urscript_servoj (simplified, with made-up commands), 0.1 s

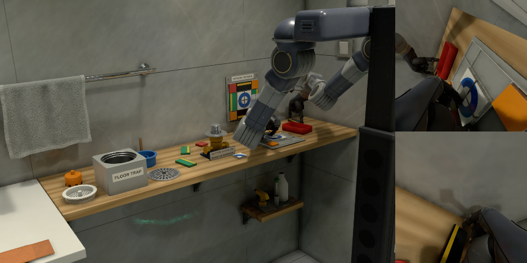R joints -3 50 53 56 -19 -58 -31, 646 -381 847, 0 0 -100, 98 -21 0, 60, tips 15 -4 125, 15 98 126, 6 44 74, -10 40 66, -21 39 60. L joints 10 35 -59 76 38 -50 -56, 526 -82 841, 49 0 -87, -1 100 0, 23, tips 15 -20 124, 15 -72 126, 7 -45 65, -10 -42 57, -22 -41 52. Torso joints 620. Base. Camera -811 1107 1400, 81 -50 -29, -54 -84 -5
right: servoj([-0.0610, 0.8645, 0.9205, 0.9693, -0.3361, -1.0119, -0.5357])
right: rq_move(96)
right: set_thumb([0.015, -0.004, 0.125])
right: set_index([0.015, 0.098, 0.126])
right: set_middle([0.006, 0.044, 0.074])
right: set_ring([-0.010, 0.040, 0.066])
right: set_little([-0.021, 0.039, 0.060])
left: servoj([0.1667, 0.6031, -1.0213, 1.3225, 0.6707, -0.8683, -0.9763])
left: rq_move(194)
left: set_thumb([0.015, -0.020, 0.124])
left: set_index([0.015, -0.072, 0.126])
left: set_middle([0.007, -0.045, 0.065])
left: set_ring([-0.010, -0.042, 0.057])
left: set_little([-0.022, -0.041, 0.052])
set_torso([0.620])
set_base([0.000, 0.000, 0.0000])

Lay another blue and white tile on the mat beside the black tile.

right: servoj([-0.0554, 0.8512, 0.9208, 0.9448, -0.3265, -0.9761, -0.5379])
right: rq_move(105)
right: set_thumb([0.015, -0.001, 0.125])
right: set_index([0.015, 0.094, 0.126])
left: servoj([0.1674, 0.6050, -1.0199, 1.3254, 0.6712, -0.8733, -0.9747])
left: rq_move(189)
left: set_thumb([0.015, -0.018, 0.124])
left: set_index([0.015, -0.074, 0.126])
left: set_middle([0.007, -0.045, 0.064])
left: set_little([-0.021, -0.041, 0.052])
set_base([0.000, 0.000, -0.0001])
